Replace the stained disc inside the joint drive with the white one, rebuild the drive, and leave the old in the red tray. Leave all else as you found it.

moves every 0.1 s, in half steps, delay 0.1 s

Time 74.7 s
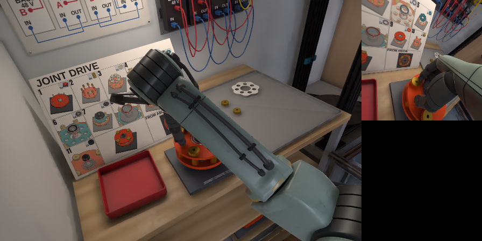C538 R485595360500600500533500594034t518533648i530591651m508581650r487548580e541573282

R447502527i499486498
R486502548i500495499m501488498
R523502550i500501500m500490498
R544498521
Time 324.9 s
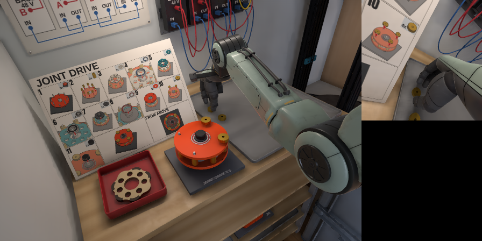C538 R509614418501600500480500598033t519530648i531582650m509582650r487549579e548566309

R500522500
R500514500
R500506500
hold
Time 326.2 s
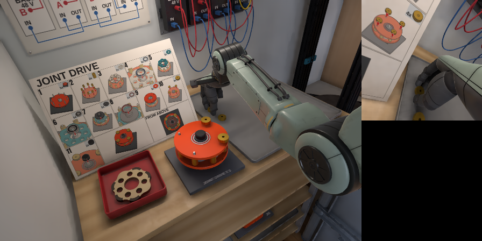C538 R509618418500600500480500598021t519533649i531572650m508575650r487549579e548566308

Rt501512497i499496498m500496498r500500496
Rm500495498r500500497
Rr500500497
Rr500500497
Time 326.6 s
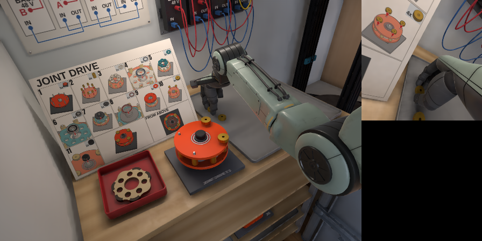C538 R509618418500600500480500598020t520535648i531573650m508575650r487549575e548566308

Ri499494499r500500497
Rr500501497
R500498500r500501497
R500490500t500511497i499494498m500494498r500501497
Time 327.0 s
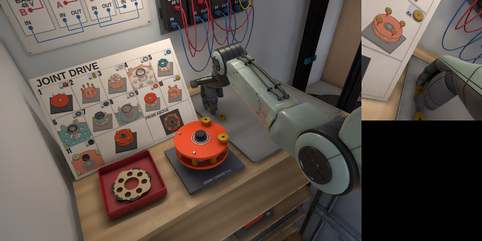C538 R509618418500600500480500598020t520535648i531573650m508575650r487549571e548566308

R500480500
R500468500r500501498
R499458497t501512497r499502499
R492448485
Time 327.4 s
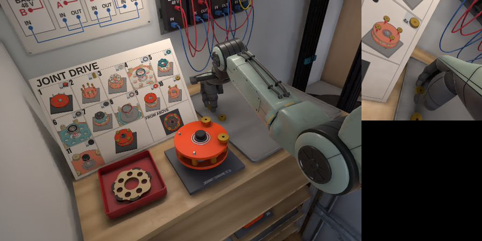C538 R509614418500600500480500598019t519535648i531573650m508575650r487550568e548566309

R483444469t501513497
R473444449i499494498m499493497
R467444434500500500500
R463446427i499493498
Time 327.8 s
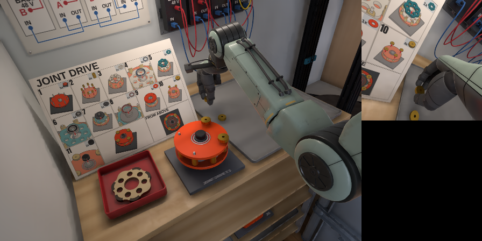C538 R506602412500600501480499598019t519536649i531573650m508575650r486552568e547567305

R464448425
R461460422
R458472418
R456488416
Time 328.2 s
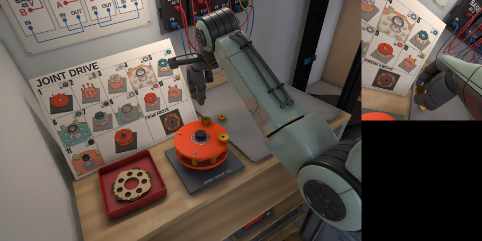C538 R497591395500600501481499598019t520535649i531573650m508574650r486552568e546570297

R458500412
R456508411
R458512416
R465510434
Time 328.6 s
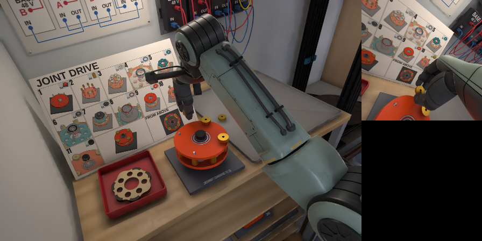C538 R488590376500600501481499598019t520535649i531573650m508574650r486552568e546573287

R476506452
R489504475
hold
R500500500
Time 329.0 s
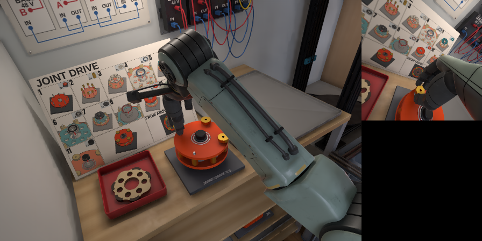C538 R483591365500600501481499598019t520535649i531573650m508574650r486552568e547574282

hold
R498502499
R498506499
R498512499
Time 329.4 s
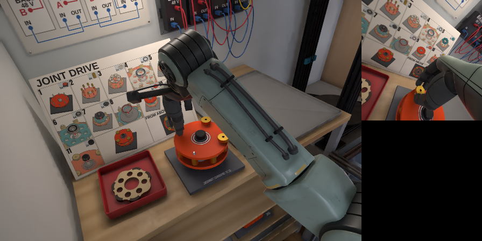C538 R482592365500600500480500598019t520535649i531573650m508574650r486552568e547574282

R500514500t500513497m500494498
R500512500
R500508500
R501506498499504502500
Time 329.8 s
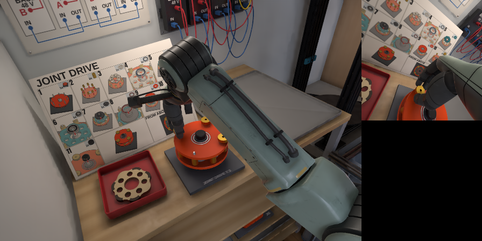C538 R482594365500600500480500598019t519536649i531573650m508575650r486552568e547574281

R501502498499530502500
R500502500500556500500
R498502499499566497500
R498500499499564497500
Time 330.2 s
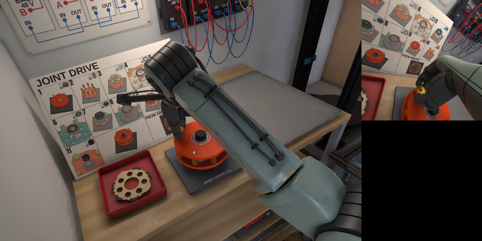C538 R482595365499600500509500600019t519536649i531573650m508575650r486552568e545574282

R501502498500540500500
R501502498500514500500
hold
hold
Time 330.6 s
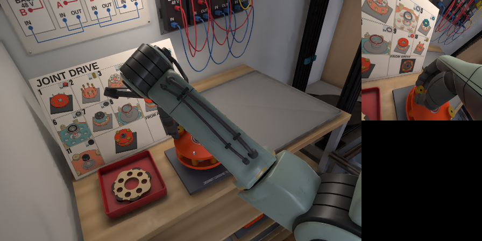C538 R482595365499600501532500595019t518536649i531573650m508575650r486552568e539572285

Rt501509498i499495498m500494498
Rt500503499i500498499m500498499
Rt500499500i500501500m500501500
hold
Rt500499500i500501500m500501500
Rt500499500
Rt500497500i500503500m500503500
Rt501496500i499507500m500504500r500498503
Rt501498500i499507500r501497507
